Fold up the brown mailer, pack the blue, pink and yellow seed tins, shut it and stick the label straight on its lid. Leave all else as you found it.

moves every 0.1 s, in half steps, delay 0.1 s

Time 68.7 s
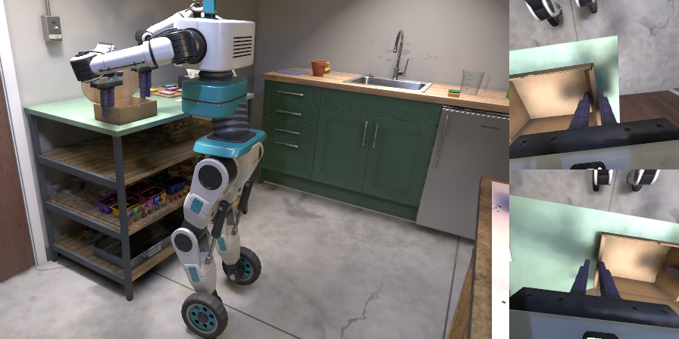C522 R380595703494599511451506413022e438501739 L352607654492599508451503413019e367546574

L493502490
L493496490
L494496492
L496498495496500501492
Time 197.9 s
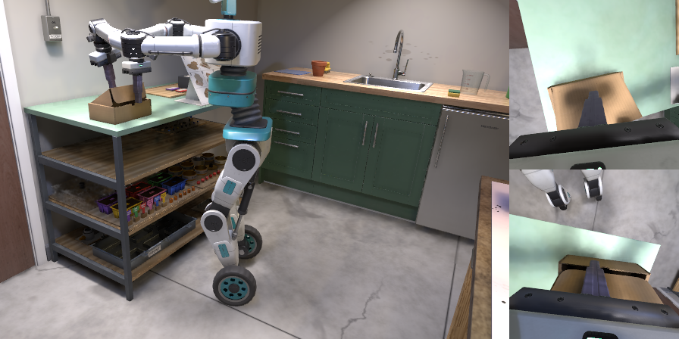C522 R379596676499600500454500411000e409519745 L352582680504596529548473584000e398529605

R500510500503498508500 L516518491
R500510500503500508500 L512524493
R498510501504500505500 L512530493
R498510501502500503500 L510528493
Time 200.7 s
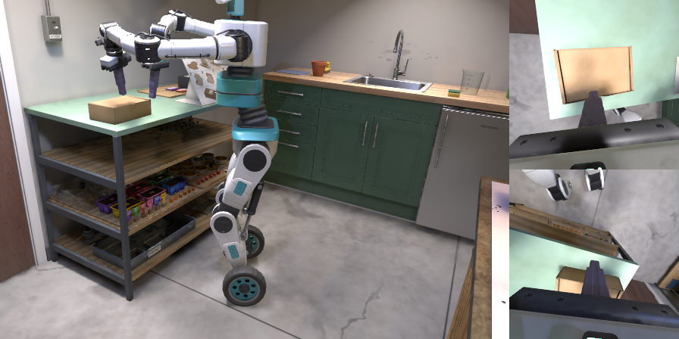C522 R400586659484599506464500407000e413510731 L368584662502596529538473588000e414531590

L502498499 B459497569
B456497573
R500500500 B455497575
L502500499 B455497575
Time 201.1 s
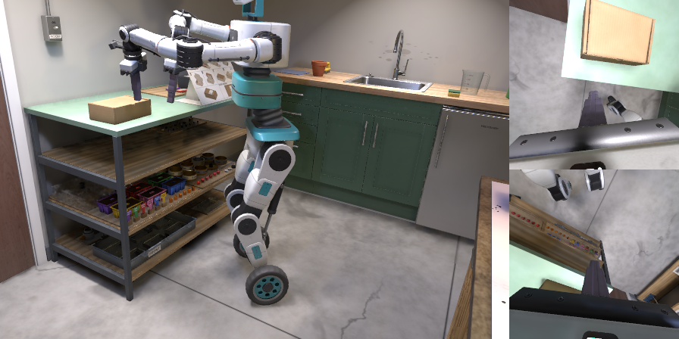C522 R424586640483598503485500401000e421510714 L393584636496596529519472594000e451531576

B457497573
B460497568
B464498561
L497502502 B469498552
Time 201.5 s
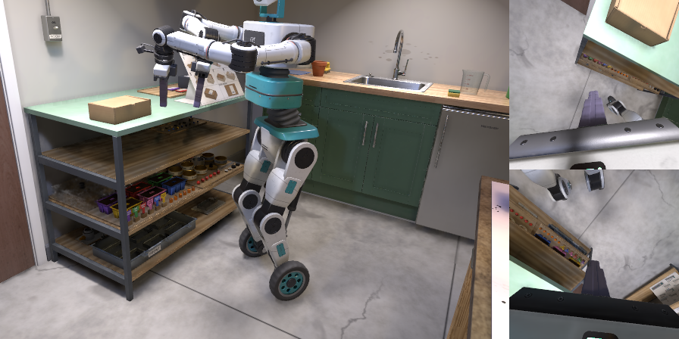C522 R452586626482598499506500400000e433510697 L422584616489596527498472596000e493531569

B475499542
B482499530
R498502501 L498502501 B490500517
R497502502 L497502502 B495500503
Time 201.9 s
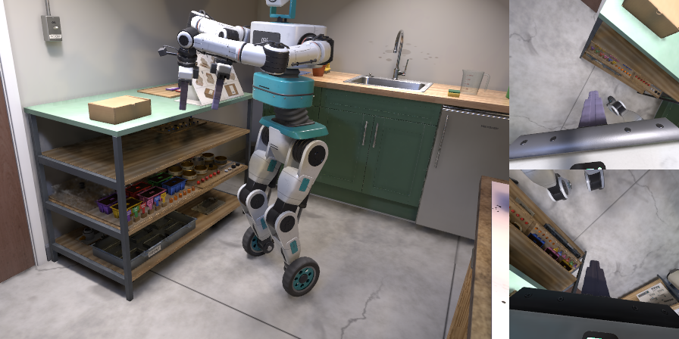C522 R469586622483598497518500402000e443510689 L440584608486596526487472595000e519531570

B489500489
B475501474
B459502462
R505496504 L504494505 B448502452
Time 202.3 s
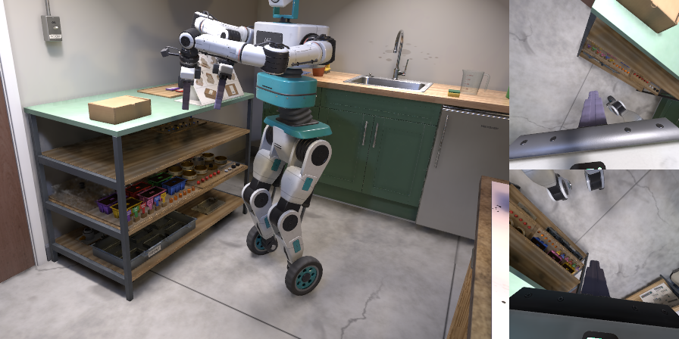C522 R471587629483599498513500401000e447510695 L441585617488596527492472596000e520531574

B443502446
R498500501 B443503445
L500500500 B447503449
B455502457
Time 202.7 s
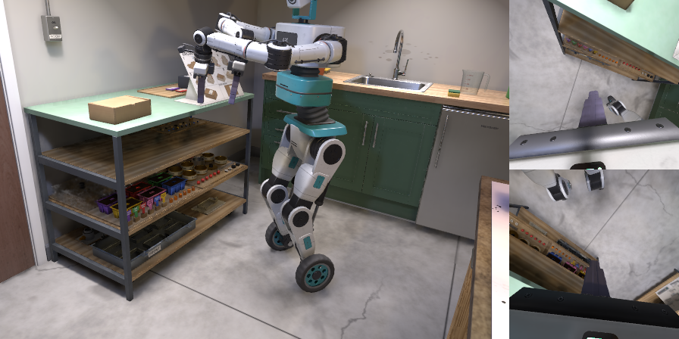C522 R484586654483598500497500400000e470510722 L453584646493596528507473596000e523531591

R499500498 B468501469
B483501483
L496504495 B499500492
R498502497 B513500486
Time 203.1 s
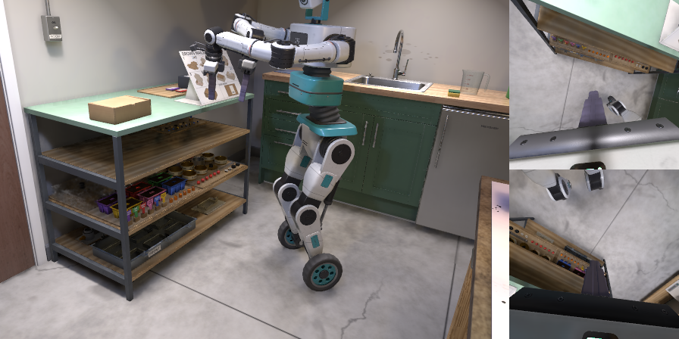C522 R492586665482598502489500401000e487510736 L461584660494596528515473595000e527531600

B525499471
B536498456
R497502502 L498502504 B545498444
B552497435
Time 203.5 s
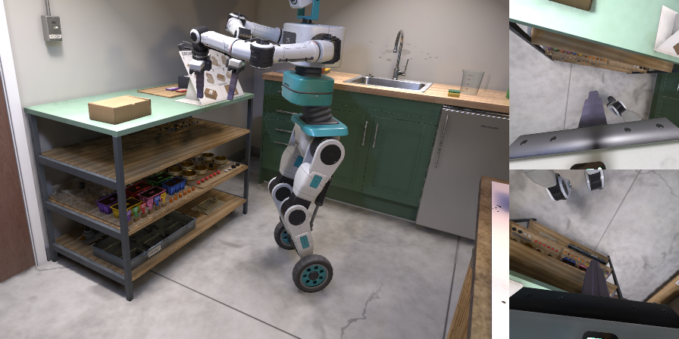C522 R477586672483598504479500402000e480510742 L445584670497596529524473593000e509531603

B556496430
B556496429
L500500503 B554497432
B549497438
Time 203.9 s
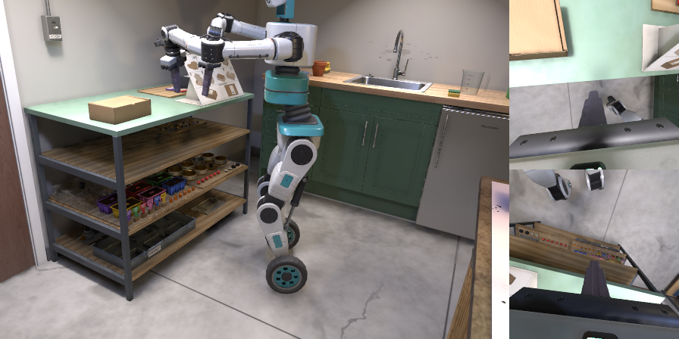C522 R447586692484598507459500409000e466510759 L416585697504596529543472586000e466531617

B542498448
L502498499 B532498460
B520499474
R503498498 B508500489
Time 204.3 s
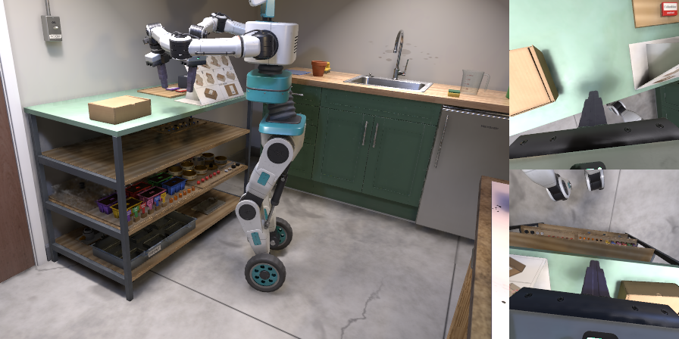C522 R430586709486599509446500416000e458510774 L399585718508596528555473579000e435531635

L502496496
R502498496
hold
hold
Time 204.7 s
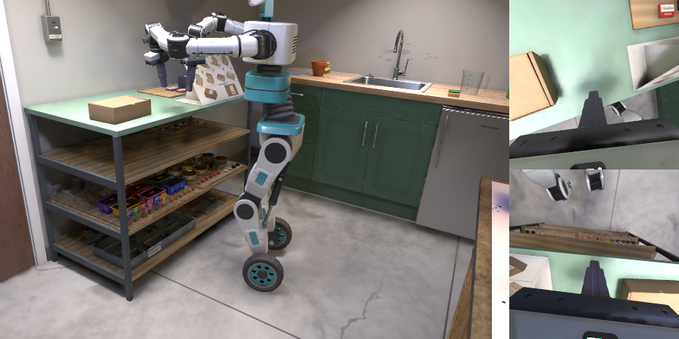C522 R430586709485598509446500416000e457510776 L399584719508596528556473578000e431531637

L500502500
hold
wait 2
R502494503 L453484471500510510510
R507486515499504498510 L406470443499518521513
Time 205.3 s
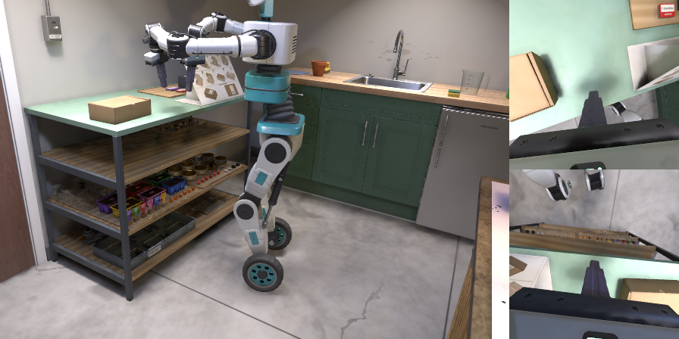C522 R429586710485598509446500416000e457510776 L399584719508596528556473578000e431531636

R517470555486526488507 L387462431499522526500
R526454596471548479509 L389464434499524526519
R529446617465558474500 L389462437499522526500
R532444617465560474500 L389462434499522526507
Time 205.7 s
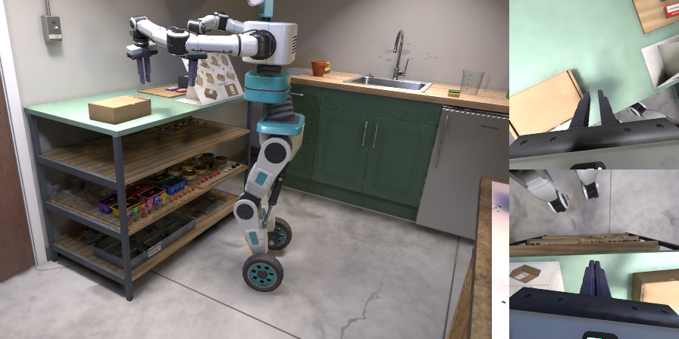C522 R432580721494600501431497428010e461509791 L377577705496596527571483568019e432526635

R528442612465560474508 L388462432498522527500
R525440612466558476512 L395464439499520526500
R521438613465556477500e605516601 L435478464499512516500
R517436611465554477503e611512586 L477492487499504508500
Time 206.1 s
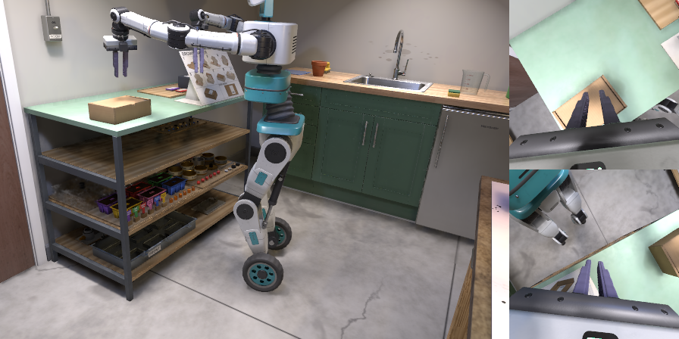C522 R438567745507596474406497465016e479513822 L354569691484594529583497556026e431521640

R512432611466554478500
R510432608467552480504
R505434609465548481500
R504434610465548481504
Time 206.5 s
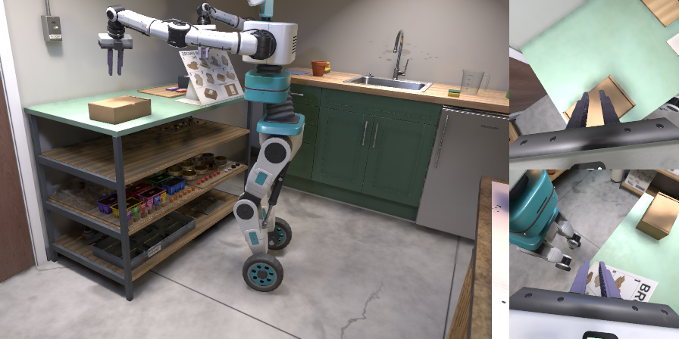C522 R441553769505585447400508505023e502517838 L351568689481594529584501554026e431520640

R501438613464548480500
R499444614464548480504 L500500500
R497454618464548480500
R494462620464550480500
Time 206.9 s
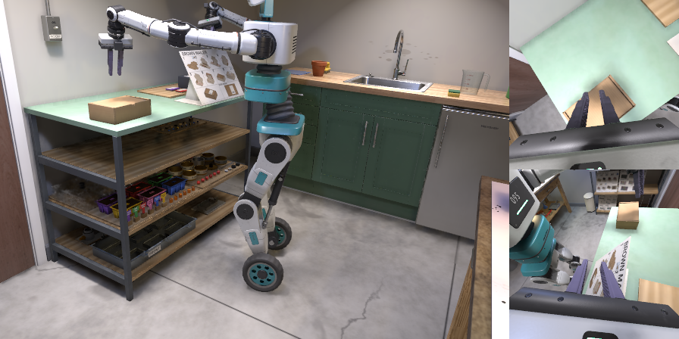C522 R441539794493567426411528535031e516520842 L351568689481594529584501554026e431520640

R491482623463552478500
R489502624462552476500
R486526624462552476500e516512501
R486548619465552477500e513512500
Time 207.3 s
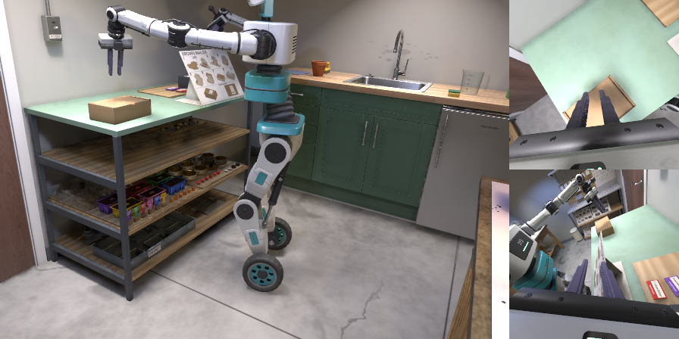C522 R439534821472547417435554553031e522523844 L351568689481594529584501554026e431520640

R487568611465554477500
R487584601465554477500
R488598590463552478500
R492608579460552478500
